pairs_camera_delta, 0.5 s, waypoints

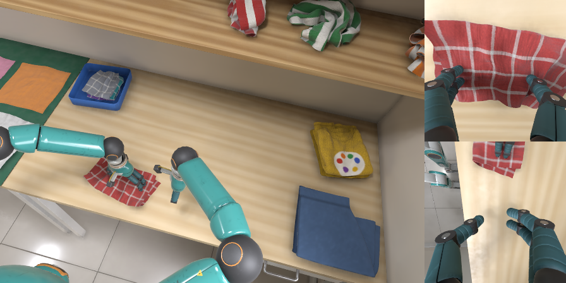R -117 158 990, -19 47 86, 20 -84 50, 39, tips 0 -29 146, 12 28 147, -12 27 146. L -323 147 1122, -5 53 84, -94 -31 14, 111, tips 0 65 146, 12 -63 147, -12 -64 147. Base. Camera 1842, 6 -53 -84

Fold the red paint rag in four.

R: position x=+0 y=+0 z=+0 grip=-1 thumb thumb_x=+0 thumb_y=+0 thumb_z=+0 index index_x=+0 index_y=+0 index_z=+0 middle middle_x=+0 middle_y=+0 middle_z=+0 | L: position x=+1 y=-9 z=-14 rotation rx=-0.2 ry=+0.4 rz=+0.3 grip=+6 thumb thumb_x=+0 thumb_y=+3 thumb_z=-1 index index_x=+0 index_y=-4 index_z=-1 middle middle_x=+0 middle_y=-3 middle_z=-1
